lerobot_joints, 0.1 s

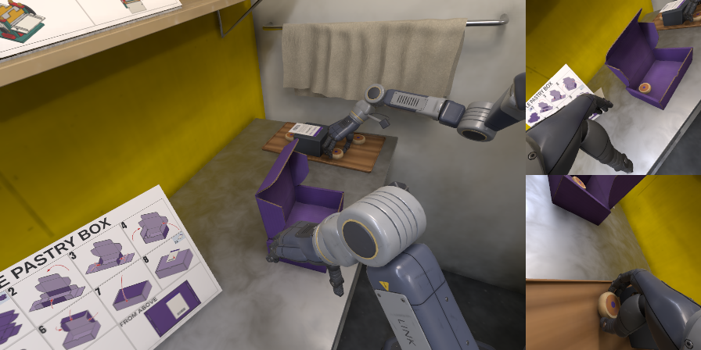R joints 64 48 -59 63 76 -66 -75, 559 -386 26, 20 -5 -98, 64 76 9, 47, tips 15 13 124, 24 75 125, 7 75 125, -10 40 61, -21 40 55. L joints 61 40 -55 126 45 -102 8, 416 217 194, 0 0 -100, -95 32 0, 96, tips 15 12 123, 21 -106 124, 4 -106 125, -13 -107 122, -28 -104 102. Torso joints 637. Base. Camera 295 493 640, 45 -65 -61, -87 -49 -12
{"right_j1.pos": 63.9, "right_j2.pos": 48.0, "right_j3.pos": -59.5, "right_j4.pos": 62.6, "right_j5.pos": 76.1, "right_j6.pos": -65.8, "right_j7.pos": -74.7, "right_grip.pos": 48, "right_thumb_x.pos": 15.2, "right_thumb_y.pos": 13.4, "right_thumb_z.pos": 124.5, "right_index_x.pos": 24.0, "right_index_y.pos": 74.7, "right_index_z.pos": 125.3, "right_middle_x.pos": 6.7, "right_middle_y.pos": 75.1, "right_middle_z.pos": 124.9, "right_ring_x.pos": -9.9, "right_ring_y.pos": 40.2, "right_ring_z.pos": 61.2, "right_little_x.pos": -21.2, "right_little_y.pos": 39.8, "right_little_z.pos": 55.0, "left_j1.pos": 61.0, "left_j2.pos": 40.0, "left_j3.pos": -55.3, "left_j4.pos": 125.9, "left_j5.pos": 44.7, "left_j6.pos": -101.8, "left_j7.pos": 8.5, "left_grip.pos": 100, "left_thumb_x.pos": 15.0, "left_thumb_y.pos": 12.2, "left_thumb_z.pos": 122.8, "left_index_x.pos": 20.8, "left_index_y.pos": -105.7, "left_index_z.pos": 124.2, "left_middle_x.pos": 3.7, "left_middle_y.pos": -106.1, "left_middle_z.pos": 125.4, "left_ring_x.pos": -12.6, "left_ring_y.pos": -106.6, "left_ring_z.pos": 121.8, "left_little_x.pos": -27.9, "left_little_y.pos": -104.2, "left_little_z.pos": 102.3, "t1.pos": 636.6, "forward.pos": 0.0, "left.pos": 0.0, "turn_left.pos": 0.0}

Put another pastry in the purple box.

{"right_j1.pos": 65.2, "right_j2.pos": 50.9, "right_j3.pos": -59.0, "right_j4.pos": 66.9, "right_j5.pos": 76.4, "right_j6.pos": -69.3, "right_j7.pos": -70.1, "right_grip.pos": 33, "right_thumb_x.pos": 15.9, "right_thumb_y.pos": 18.8, "right_thumb_z.pos": 123.8, "right_index_x.pos": 23.7, "right_index_y.pos": 72.0, "right_index_z.pos": 124.7, "right_middle_x.pos": 6.6, "right_middle_y.pos": 72.6, "right_middle_z.pos": 124.3, "right_ring_x.pos": -10.0, "right_ring_y.pos": 40.8, "right_ring_z.pos": 60.0, "right_little_x.pos": -21.0, "right_little_y.pos": 40.0, "right_little_z.pos": 53.7, "left_j1.pos": 61.0, "left_j2.pos": 40.1, "left_j3.pos": -55.2, "left_j4.pos": 126.0, "left_j5.pos": 44.7, "left_j6.pos": -101.9, "left_j7.pos": 8.5, "left_grip.pos": 100, "left_thumb_x.pos": 15.1, "left_thumb_y.pos": 12.2, "left_thumb_z.pos": 122.8, "left_index_x.pos": 20.7, "left_index_y.pos": -105.1, "left_index_z.pos": 124.2, "left_middle_x.pos": 4.1, "left_middle_y.pos": -105.5, "left_middle_z.pos": 125.0, "left_ring_x.pos": -12.7, "left_ring_y.pos": -107.1, "left_ring_z.pos": 121.1, "left_little_x.pos": -28.5, "left_little_y.pos": -104.1, "left_little_z.pos": 101.8, "t1.pos": 636.4, "forward.pos": 0.0, "left.pos": 0.0, "turn_left.pos": 0.0}
